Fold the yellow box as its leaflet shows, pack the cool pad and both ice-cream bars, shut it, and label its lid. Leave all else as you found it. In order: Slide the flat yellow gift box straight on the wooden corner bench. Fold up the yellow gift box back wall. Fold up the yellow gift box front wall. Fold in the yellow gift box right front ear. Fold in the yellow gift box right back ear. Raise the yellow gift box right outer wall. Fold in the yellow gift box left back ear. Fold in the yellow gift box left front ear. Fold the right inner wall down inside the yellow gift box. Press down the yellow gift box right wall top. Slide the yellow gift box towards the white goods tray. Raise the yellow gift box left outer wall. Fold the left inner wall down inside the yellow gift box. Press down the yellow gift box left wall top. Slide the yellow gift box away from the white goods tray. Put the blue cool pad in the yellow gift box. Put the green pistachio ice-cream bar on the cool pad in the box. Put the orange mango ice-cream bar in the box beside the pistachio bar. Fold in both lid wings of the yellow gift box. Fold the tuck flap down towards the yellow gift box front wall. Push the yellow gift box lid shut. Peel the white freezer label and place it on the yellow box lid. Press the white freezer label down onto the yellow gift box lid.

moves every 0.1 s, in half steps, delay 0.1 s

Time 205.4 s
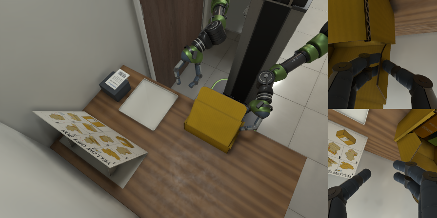C562 R503687379471564429594531490037t500472646i512527647m488526647e554672500 L559717339426530440558486420000t500507642i512491644m488495644e662673423

R497436442544496494500m500503500
R509450443543492492500
R523468445542488491500
R536482446541484489500t500498500i500503500m500503500 Lt500482491i500530479m500509495
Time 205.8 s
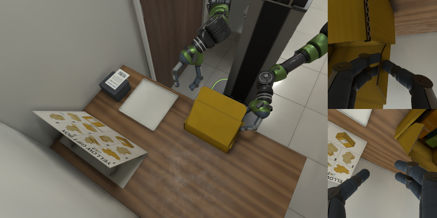C562 R504679369476580446596529500043t500469646i512529647m488529647e549676476 L559717339426530441558486420000t500507642i512491644m488495644e662673423

R545490445538482489500
R548494446538480489500
R549496445535476488500
R549498445535472488500t500497500i500502500m500502500
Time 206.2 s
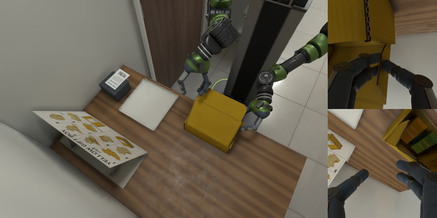C562 R511678361487592463596521517047t500468646i512532647m488532647e546675458 L559717339426530441558486420000t500507642i512491644m488495644e662673423

R548500450534470489500
R547502456531470489500t500498500
R548502460529470490500
R547504463527468489500t500498500i500502500m500502500 Li500530478m500509496
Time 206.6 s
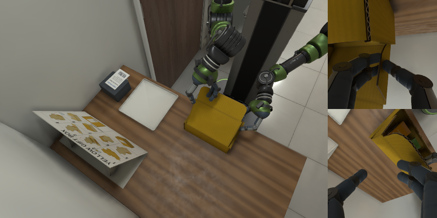C562 R520679353497598479593510536050t500465645i512533647m488533647e545672444 L559717339426530441558486420000t500507642i512491644m488495644e662673423

R549504465525468490500
R549506465525466490500t500496500i500504500m500504500
R550506464523464491500t500497500
R553508464523462491500t500499500m500502500
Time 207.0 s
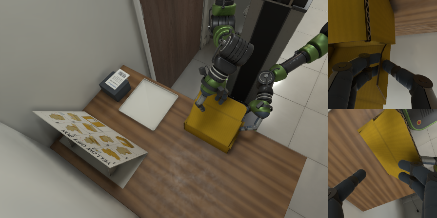C562 R528680347505600494584499554057t500462645i512536647m488536647e545668434 L559717339425530441558486420000t500507642i512491644m488495644e662673423

R553508464520460491500
R554510468519460492500t500499500m500501500
R552512477515462494500
R549518493509470499500
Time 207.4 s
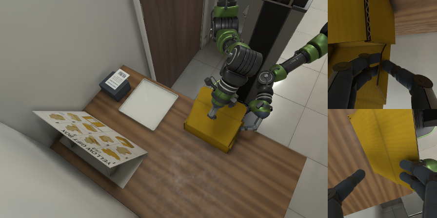C562 R537682341509599508570488570058t500461645i512537647m488537647e547664426 L559717339425530441558486420000t500507642i512491644m488495644e662673423

R542526515501482502500 Lt500483492
R535536530495492503500
R526544535492498506500
R521554531490500507500i500503500
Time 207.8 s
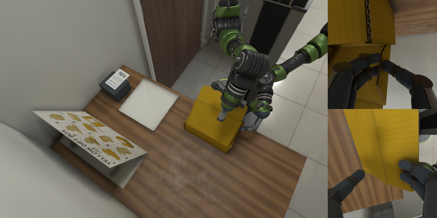C562 R543687344506599508564490576057t500461645i512535646m488537646e549666431 L559718339426530441558486420000t500507642i512491644m488495644e662673423

R514562524491500508500
R506570513i500504500
R496570501498500501500i500504501
R489566491507498496500i500504501m500501501
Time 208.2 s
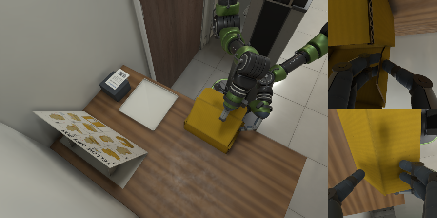C562 R545697346504600505564494576059t500461645i512538646m488536646e550669438 L559718339425530440558486420000t500507642i512491644m488495644e662673423

R486558483518494488500i500501500m500502501
R487546480524492481500i500499500m500501501
R488534482524490479500i500498500
R491524487519492482500
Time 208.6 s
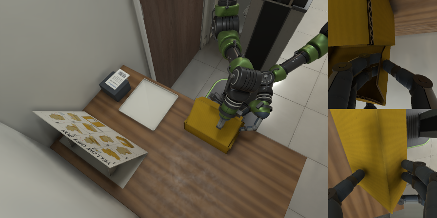C562 R543705343512598517560479577061t500461645i512539647m488540647e548666431 L559718338426530440558486420000t500507642i512491644m488495644e662673423

hold
Rt500504500i500497500m500497500
Rt500506499i500495499m500495499
hold
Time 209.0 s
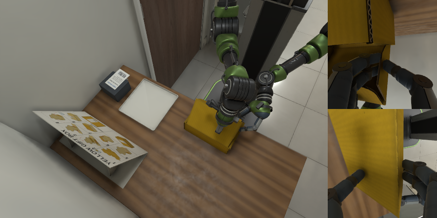C562 R542706342516596522557472578060t500462645i512539647m488540647e546665428 L559718338426530440558486420000t500507642i512491644m488495644e662673423

hold
hold
Ri500496500
Lt500489496i500521487m500505498
Rm500497500 Lt500497499i500505497m500501499
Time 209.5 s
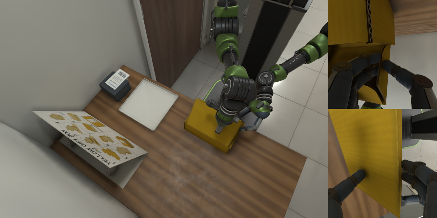C562 R542706342516596522557473578058t500463645i512538646m488539646e546665428 L559718338426530440558486420000t500508643i512490644m488494645e662673423

Rt500502500i500498500m500498500 Lt500501500i500499500m500499500
Rt500501500m500499500 L502498503t500502500i500498500m500498500
Ri500499500 L508496509t500501500i500501500m500500499
L529488524t500501500i500500499m500499500
Rt500503500i500497500m500498500 L550480534t500508501i500493501m500489501
Rt500504500i500495500m500496500 L574476527498500501500t500510502i500490501m500486501
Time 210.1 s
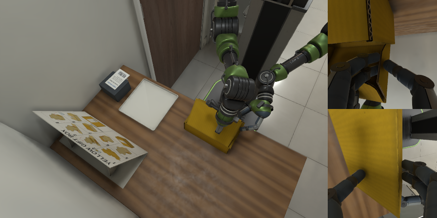C562 R542706342516596522557473578060t500462645i512539646m488540646e546665428 L561717340426530441558485420004t500510643i512488644m488491645e666672424

R500504507498500501500 L586476502498500504500t500509502i500492502m500486501
R502508511491500508500t500505500i500495500m500495500 L592480461m500491500
R507516517483500514500t500504500i500496500m500496500 L588486430t500503501m500496500
R511526524473500521500t500503500i500497500m500497500 L578492423499500498500m500502500
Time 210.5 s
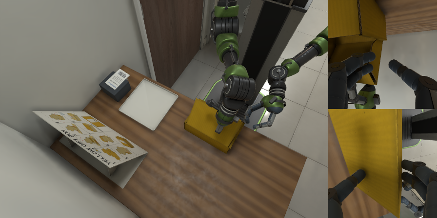C562 R543707342514597520557476578058t500463645i512538646m488539646e547666431 L575713339425529441558486420026t500520645i512480646m488475646e669668437

R512532528466500525500t500502500i500498500m500498500 L563494433501500497500m500504500
R513538530463502528500t500501500m500499500 L540496459t500501500
R515540529461502529500i500499500
R512542525461500529500m500499500
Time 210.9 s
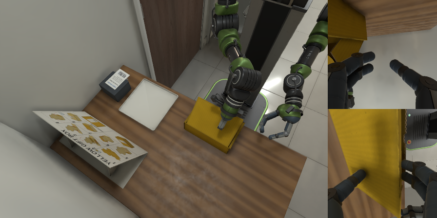C562 R545711346500600501559499581058t500463645i512538646m488539646e550672446 L585712329425530441557485420026t500522645i512479646m488478646e660668443

R511540524465500526500t500500501
R508534519472498519500i500498500
R504524517482498512500t500501500i500498500
R501516512t500501500i500499500m500499500
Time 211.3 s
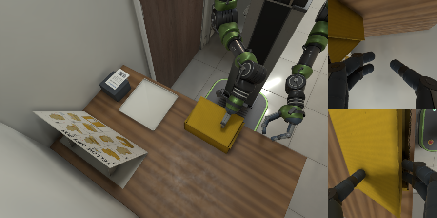C562 R547717348487598482557522579061t500462646i512539646m488540646e551675458 L585712328425530441558485420026t500522645i512479646m488479646e660668443

R501512509t500500499i500501500m500501500 L500500500
R500508507i500502500m500502500
R500506507502502499500t500500499
R498504508503502498500t500499500i500502500m500502500
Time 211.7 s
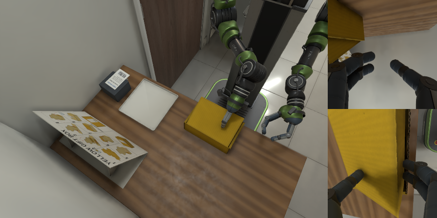C562 R548718349485597480556525579066t500459645i512542646m488543646e550675459 L585712328425530441558485420026t500522645i512479646m488479646e660668443

R498502508t500499500m500502500
R501502509503500498500
R501502509503500498500t500496501i500503500m500503500
R502502511t500495501i500502500m500501500
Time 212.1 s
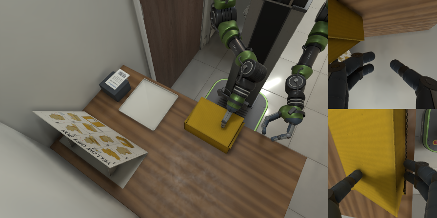C562 R548718350486597481557523579070t500456645i512543646m488544646e550675459 L585712328425530441558485420026t500522645i512479646m488479646e660668443

R502504511503502498500
R502508511
R502516511t500495500i500504500m500504500
R502524511
